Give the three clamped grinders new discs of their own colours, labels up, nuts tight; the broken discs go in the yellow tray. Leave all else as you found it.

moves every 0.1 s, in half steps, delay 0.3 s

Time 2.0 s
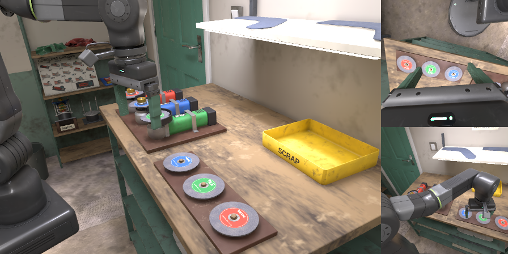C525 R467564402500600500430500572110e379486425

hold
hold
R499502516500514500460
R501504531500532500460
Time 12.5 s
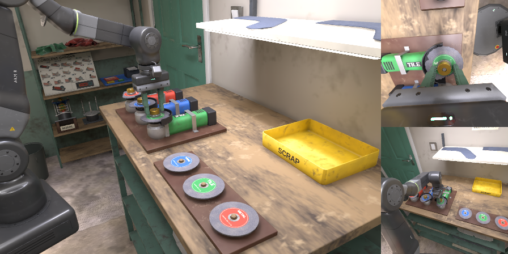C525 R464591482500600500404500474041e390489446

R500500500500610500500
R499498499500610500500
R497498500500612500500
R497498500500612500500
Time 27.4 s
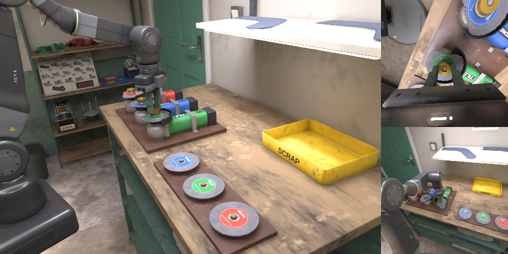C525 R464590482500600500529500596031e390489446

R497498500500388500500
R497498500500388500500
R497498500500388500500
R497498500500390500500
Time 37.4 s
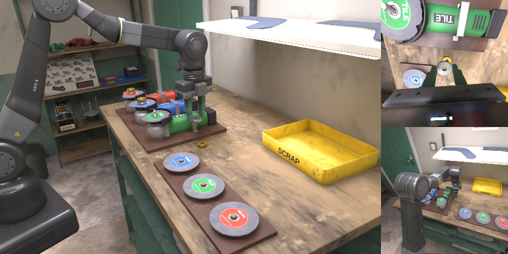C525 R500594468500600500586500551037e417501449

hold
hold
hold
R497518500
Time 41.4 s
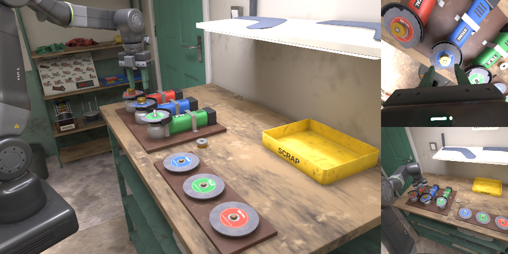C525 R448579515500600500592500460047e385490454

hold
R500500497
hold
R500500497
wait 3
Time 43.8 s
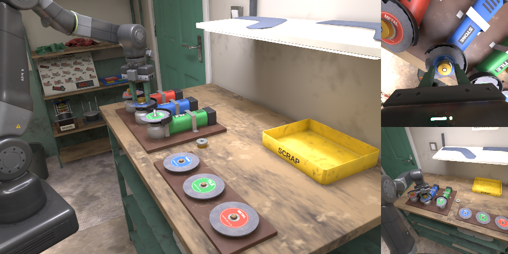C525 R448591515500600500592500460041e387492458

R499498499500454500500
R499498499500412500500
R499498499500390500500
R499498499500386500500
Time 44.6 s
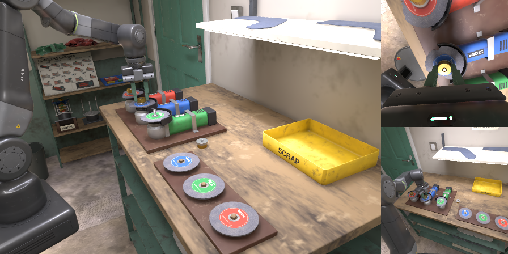C525 R448591515500600500590500543031e387492458

R499498499500386500500
R497498497500386500500
R497498497500386500500
R497498497500386500500
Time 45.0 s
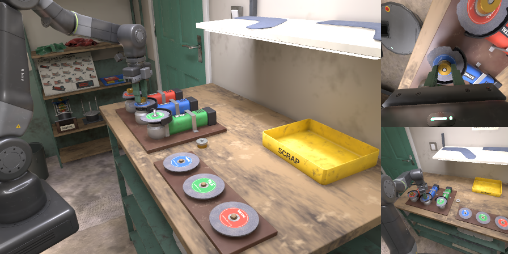C525 R448591515500600500529500596031e387492458

R497498497500386500500
R497498497500386500500
R497498497500386500500
R497498497500386500500
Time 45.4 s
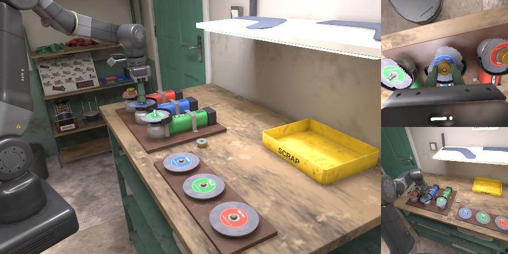C525 R448591515500600500448500586031e387492458

R497498497500386500500
R497498497500386500500
R498498496500386500500
R498498496500386500500
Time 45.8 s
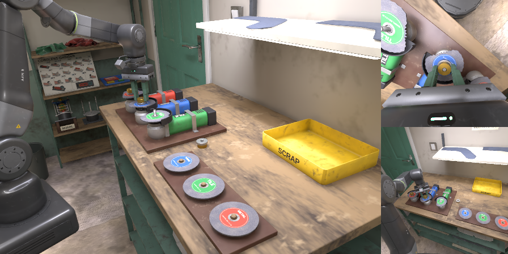C525 R448591515500600500402500519031e387492458

R498498496500386500500
R500498497500386500500
R500498497500386500500
R500498497500386500500
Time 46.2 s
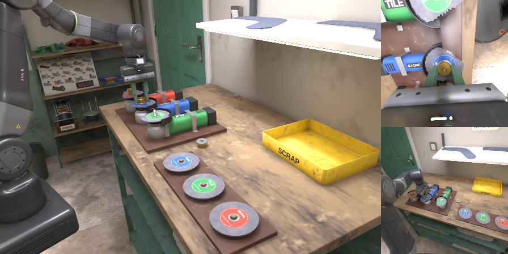C525 R448591515500600500420500440031e387492458

R500498497500386500500
R500498497500386500500
R500498497500386500500
R499498499500394500500
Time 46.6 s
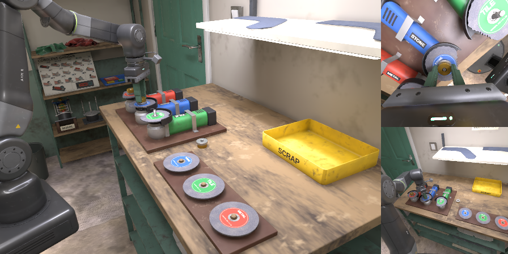C525 R448590515500600500491500400031e387492458

R499498499500432500500
R499498499500474500500
hold
hold
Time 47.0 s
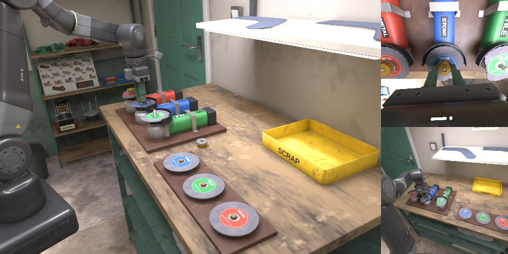C525 R448590515500600500563500423031e387492458

hold
hold
hold
hold
hold
R499498499500500500510
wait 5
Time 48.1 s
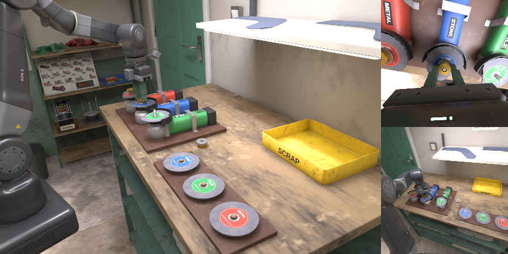C525 R448590515500600500567500426031e387492458

R499498499500524500500
R499498499500568500500
R499498499500600500500
R499498499500610500500
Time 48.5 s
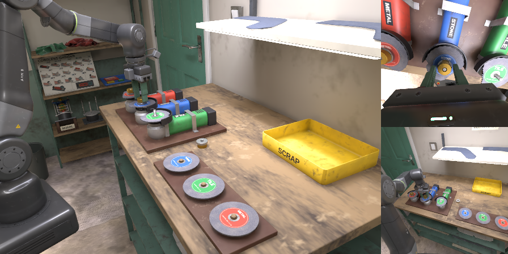C525 R448590515500600500566500425041e387492458

R499500499500612500500
R499500499500612500500
R499498499500612500500
R499498499500612500500
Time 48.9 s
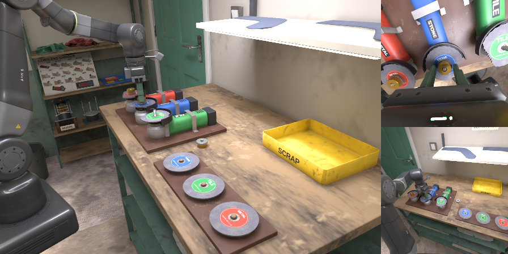C525 R448590515500600500501500400041e387492458

R499498499500612500500
R500500497500612500500
R500500497500610500500
R499498499500610500500
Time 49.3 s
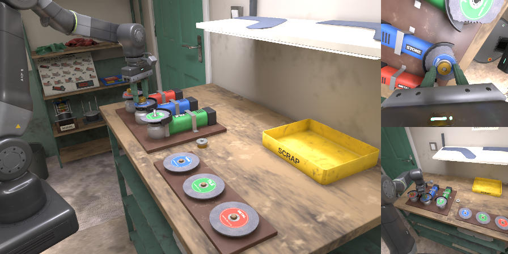C525 R448590515500600500427500432041e387492458

R499498499500612500500
R499498499500612500500
R499500499500612500500
R499498499500612500500
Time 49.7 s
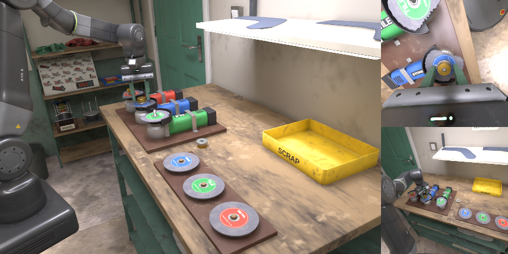C525 R448590515500600500400500506041e387492458

R499498499500612500500
R500498500500612500500
R500500500500612500500
R499500499500612500500
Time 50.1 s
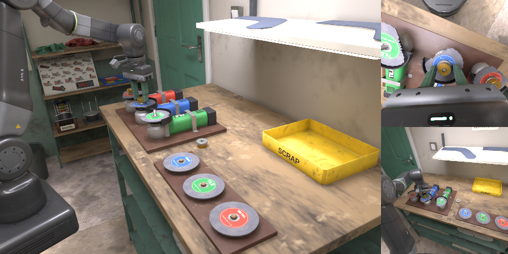C525 R448590515500600500437500578041e387492458

R499498499501612499500
R499498499501612499500
R500498497501586501500
R500500497501542501500
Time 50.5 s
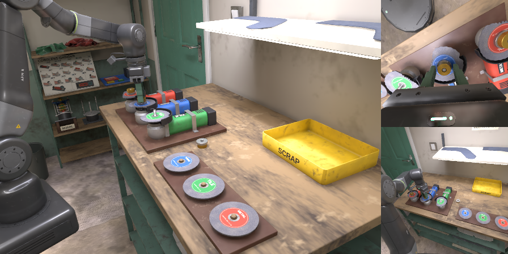C525 R448590515500600499514501599041e387492458

R499498499500512500500
hold
R499498499500500500460
hold
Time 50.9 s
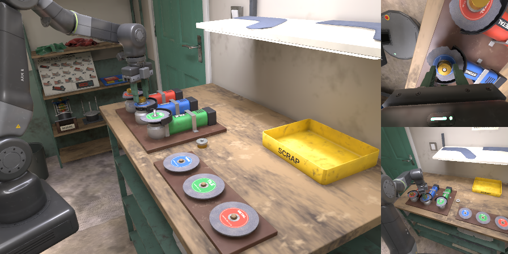C525 R448590515500600500560500580041e387492458

hold
hold
hold
hold
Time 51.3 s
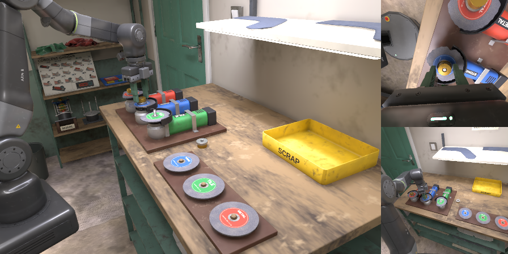C525 R448590515500600500560500580038e387492458

R499498499500474500500
R499498499500432500500
R499498499500400500500
R499498499500390500500
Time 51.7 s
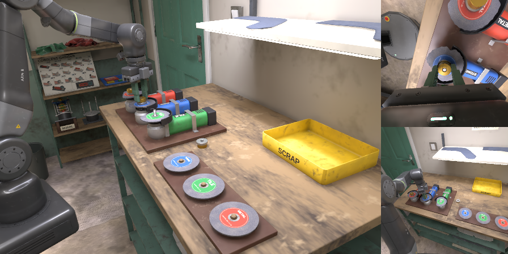C525 R448590515500600500554500584031e387492458

R499498499500388500500
R499498499500388500500
R499498499500388500500
R499498499500388500500
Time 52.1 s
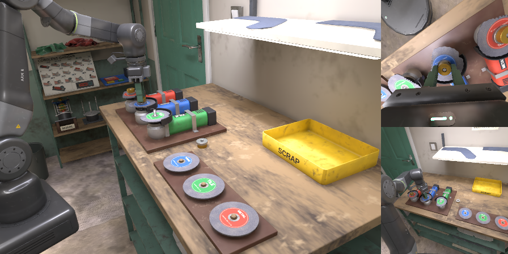C525 R448590515500600500481500598031e387492458

R499498499500388500500
R499498499500388500500
R499498499500388500500
R499498499500388500500
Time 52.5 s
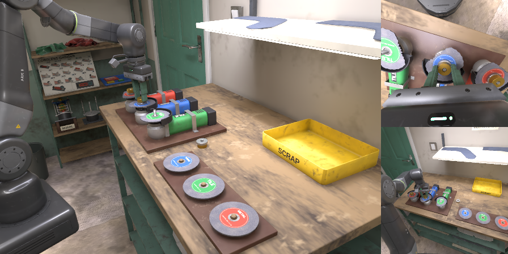C525 R448590515500600500415500553031e387492458

R497498500500388500500
R497498500500388500500
R497498500500388500500
R497498500500388500500
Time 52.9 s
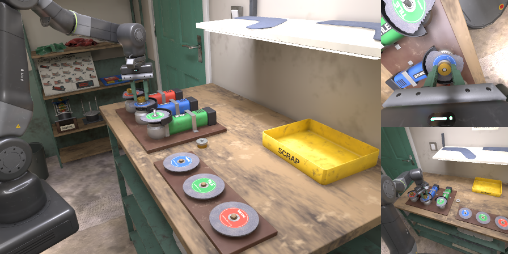C525 R448590515500600500404500474031e387492458

R497498500500388500500
R497498500500388500500
R497498500500388500500
R497498500500388500500
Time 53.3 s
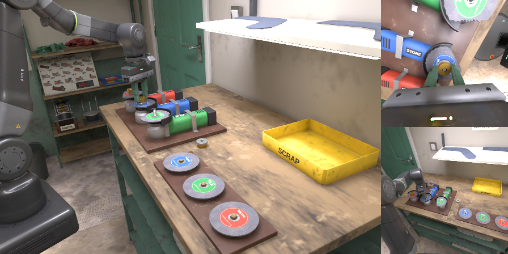C525 R448590515501600500454500411031e387492458

R496498499500388500500
R496498499499388501500
R497498497499412501500
R497498497500456500500
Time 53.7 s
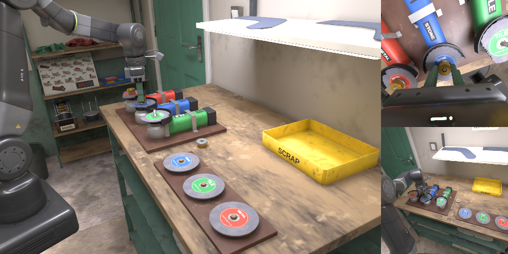C525 R448590515500600500533500406031e387492458

hold
hold
R497498497500502500510
hold
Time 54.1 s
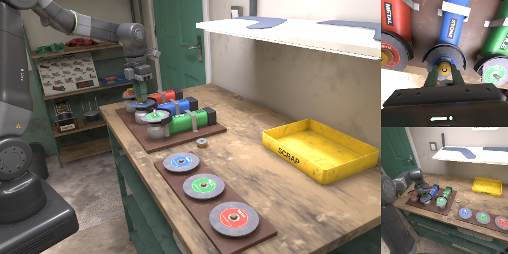C525 R448590515500600500568500426031e387492458

hold
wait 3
R499500499500508500500
R500500500500546500500
R499498499500586500500
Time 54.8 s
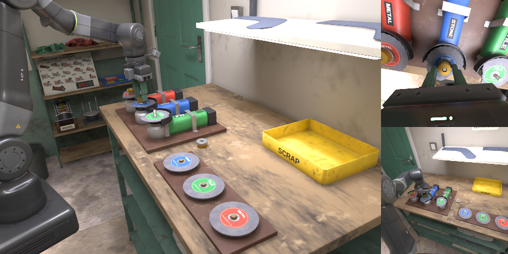C525 R448590515500600500567500426041e387492457

R499498499500608500500
R499498499500612500500
R499500499500612500500
R499500499500612500500
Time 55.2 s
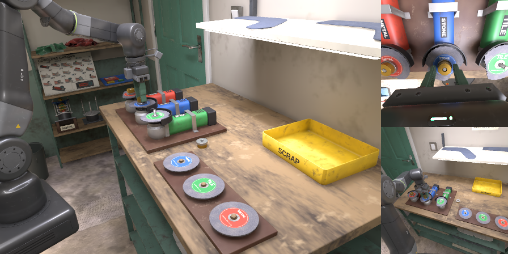C525 R448590515500600500531500405041e387492458

R499498499500612500500
R499498499500612500500
R499498499500612500500
R499500499500612500500
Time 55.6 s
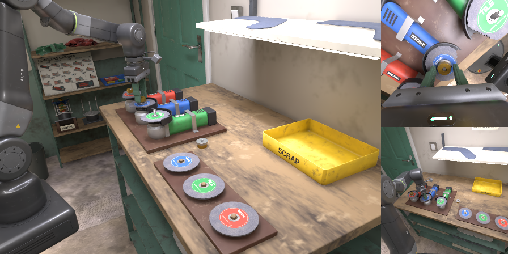C525 R448590515500600500451500413041e387492458

R500500497500610500500
R500498497500610500500
R499498499500612500500
R499498499500612500500
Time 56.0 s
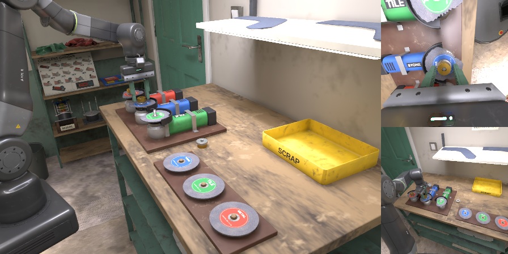C525 R448590515500600500403500476041e387492458

R499500499500612500500
R499498499501612499500
R499498499501612499500
R499498499500612500500
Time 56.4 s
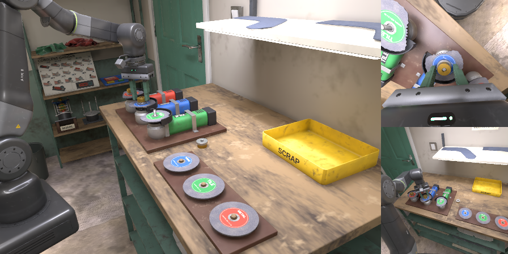C525 R448590515500600500416500555041e387492458

R499500499500612500500
R500500500500612500500
R499498499500612500500
R500498497500604500500
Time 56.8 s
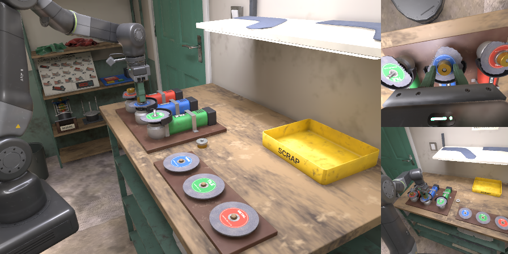C525 R448590515500600500483500599041e387492458

R500498497501566499500
hold
R499498499500504500500
R499498499500500500460
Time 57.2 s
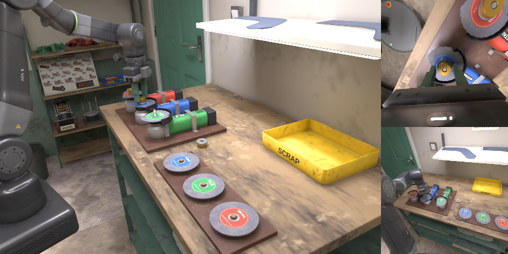C525 R448590515500600499556500583041e387492458

hold
hold
hold
R499500499
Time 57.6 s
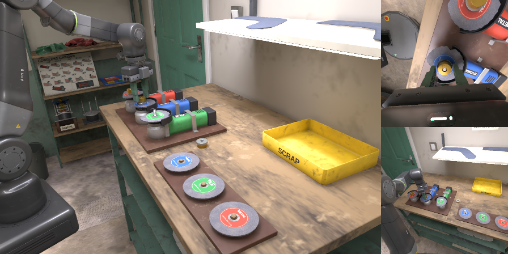C525 R448590515500600500560500580041e387492458

hold
R499500499500492500500
R499500499500454500500
R499500499500414500500
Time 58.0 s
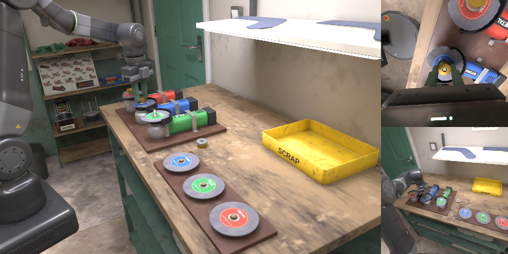C525 R448590515500600500560500580029e387492458

R499500499500394500500
R499500499500388500500
R499500499500388500500
R499500499500388500500
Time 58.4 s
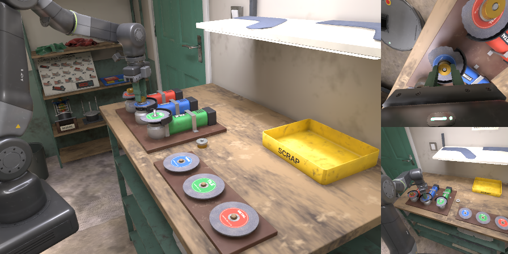C525 R448590515500600500522500598029e387492458

R499500499500388500500
R499500499500388500500
R499500499500388500500
R499500499500388500500
